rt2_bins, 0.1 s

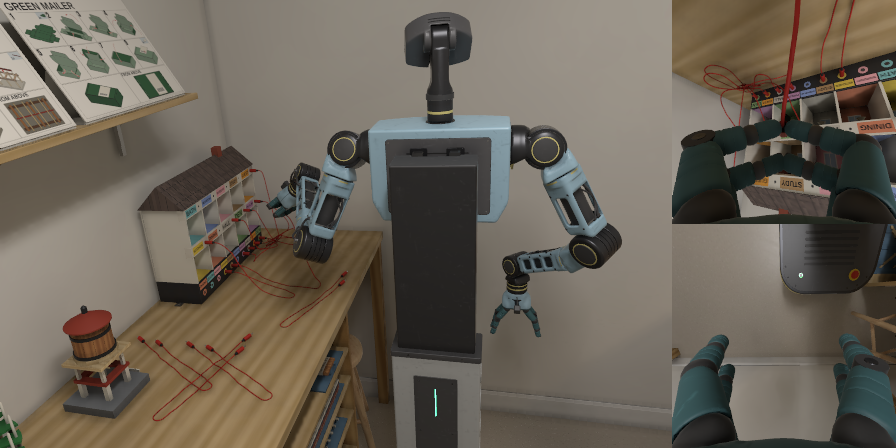R 265 -200 727, 0 0 -100, 0 100 0, 112, tips 19 -66 131, 19 66 131, -19 66 131, -19 -66 131. L 355 578 1064, 32 64 -70, -89 45 0, 2, tips 19 8 109, 19 -10 109, -19 -6 107, -19 5 107. Base. Camera -1249 -124 1681, 89 28 -36, 27 -96 -8

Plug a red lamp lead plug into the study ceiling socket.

0 128 128 128 128 128 128 0 128 128 128 128 128 128 128 128 128 128 128 128 137 137 140 128 128 135 255 128 128 128 128 128 128 128 128 128 128 128 128 128 128 128
